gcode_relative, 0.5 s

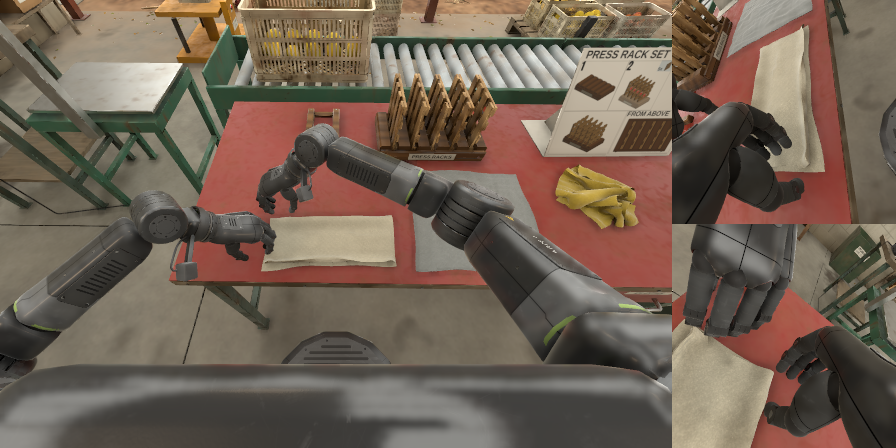R 449 143 873, 0 -1 -100, 2 100 -1, 36, tips 15 21 124, 21 72 125, 4 72 125, -13 73 122, -28 75 109. L 327 189 869, 0 0 -100, -40 92 0, 36, tips 15 -21 125, 21 -72 125, 4 -72 125, -12 -73 122, -27 -75 109. Base. Head 0 57. Camera 67 2 1415, 53 0 -85, 0 -100 0

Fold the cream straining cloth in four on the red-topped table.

T1 G91 G1 X-4.0 Y13.6 Z-31.1 A-0.1 B0.3 C1.8 S35.7
T2 G91 G1 X6.1 Y-19.8 Z-28.0 A0.0 B0.1 C-16.2 S36.2
